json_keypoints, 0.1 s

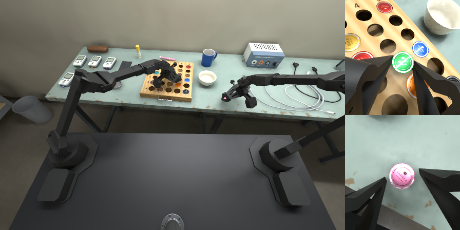R 393 -307 875, 29 20 -94, 57 -82 0, 61. L 524 -26 898, 35 -54 -76, -84 -54 0, 36. Camera -137 1 1493, 55 1 -84, 1 -100 0
{"right": {"points": [358.4, -330.8, 987.9, 369.8, -273.9, 875.4, 415.5, -340.3, 875.4]}, "left": {"points": [481.9, 39.8, 989.6, 500.6, -40.7, 898.2, 547.4, -10.4, 898.1]}}

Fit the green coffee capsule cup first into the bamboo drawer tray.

{"right": {"points": [358.3, -330.8, 987.5, 369.7, -274.0, 875.0, 415.5, -340.4, 875.0]}, "left": {"points": [482.1, 39.7, 987.1, 503.0, -39.8, 896.1, 545.9, -12.0, 896.0]}}
